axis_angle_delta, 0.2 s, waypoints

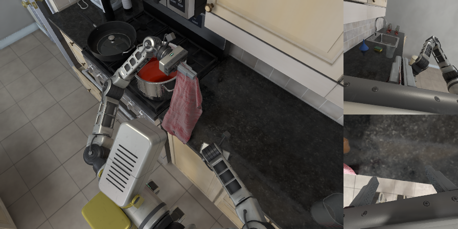R 431 -119 1040, 42 8 -91, 31 -95 6, 99. L 484 88 1356, 3 -99 -11, -100 -3 0, 2. Camera 68 -254 1996, 33 38 -86, 70 -71 -5

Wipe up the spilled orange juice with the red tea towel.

right position: -0.2 1.5 -0.8; rotation: 0.12 0.72 -0.69 2.2
left position: 4.3 0.7 -2.4; rotation: 0.00 0.00 1.00 5.5; gripper: 0.0
